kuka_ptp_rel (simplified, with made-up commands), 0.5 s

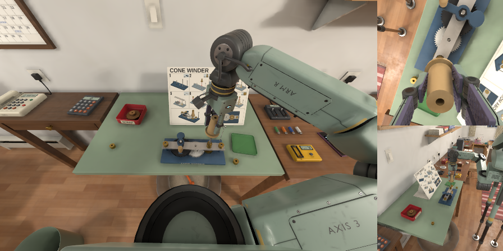R joints 84 106 -60 127 -59 102 -62, 537 -86 198, 0 0 -100, 92 39 0, 36. Torso joints 576. Base. Head 1 49. Camera 234 1 542, 66 1 -75, 1 -100 0

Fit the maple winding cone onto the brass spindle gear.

PTP_REL {A1 0.08, A2 -0.85, A3 -1.27, A4 1.16, A5 -1.28, A6 -0.86, A7 0.30}
GRIP(26.3)
